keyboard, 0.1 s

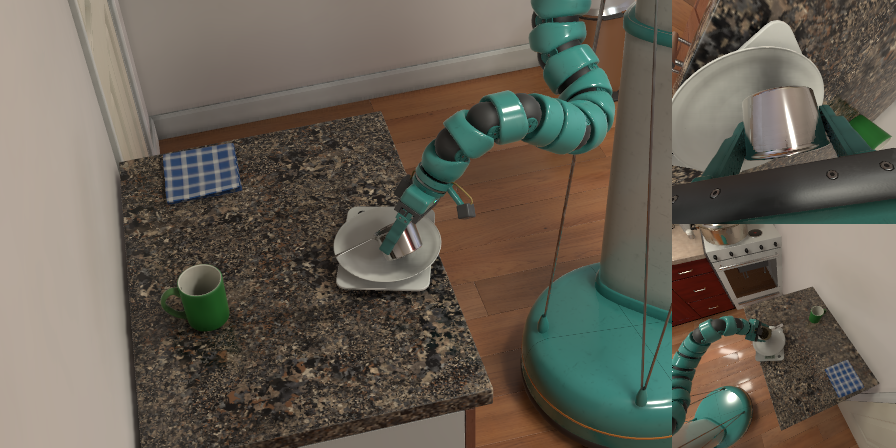R -9 1306 1377, -52 84 -15, -37 -38 -85, 78. Camera 2251, -6 67 74, 100 9 0

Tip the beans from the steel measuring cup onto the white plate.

> s8 k3 e4 l2 x10
